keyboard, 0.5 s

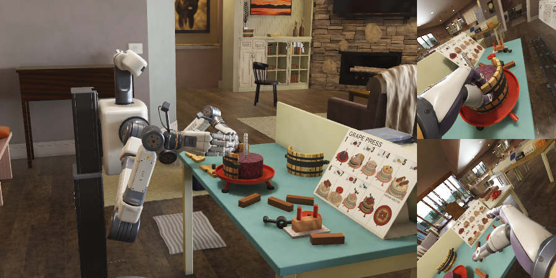R 32 361 1399, 63 21 75, 77 -4 -63, 96, tips 15 -12 123, 21 106 124, 4 106 125, -13 107 122, -28 104 102. L 83 564 1946, 2 92 -38, -71 28 64, 6, tips 16 -35 124, 20 -59 125, 4 -54 125, -13 -53 122, -27 -60 109. Base. Camera 714, 0 25 97, 100 0 0

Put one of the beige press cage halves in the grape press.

L> d3 s2 x6 index 0 1 0 little 0 1 0
